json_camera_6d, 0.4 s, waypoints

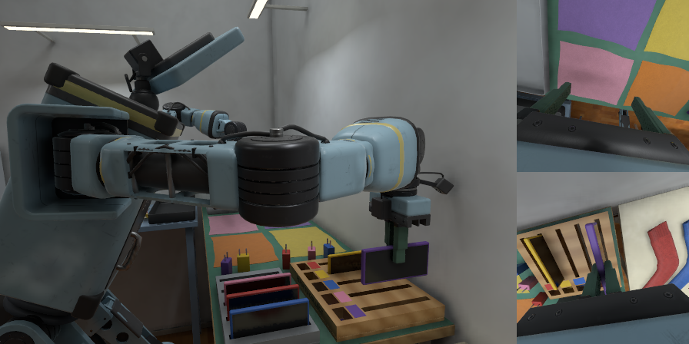R 266 160 554, 3 99 14, 22 13 -97, 10. L -84 39 1168, 3 99 13, 20 13 -97, 110. Base. Camera 1176, -3 -99 -13
{"right": {"position": [0.266, 0.160, 0.554], "rotation": [0.976, -0.059, 0.210, 0.216, 0.128, -0.968], "gripper": 0.010}, "left": {"position": [-0.084, 0.039, 1.168], "rotation": [0.979, -0.061, 0.197, 0.203, 0.125, -0.971], "gripper": 0.110}, "base": [0.000, 0.000, 0.000]}

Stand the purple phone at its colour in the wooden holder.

{"right": {"position": [0.271, 0.192, 0.557], "rotation": [0.976, -0.063, 0.209, 0.216, 0.127, -0.968], "gripper": 0.007}, "left": {"position": [-0.084, 0.039, 1.168], "rotation": [0.978, -0.061, 0.197, 0.203, 0.125, -0.971], "gripper": 0.110}, "base": [0.000, 0.000, 0.000]}
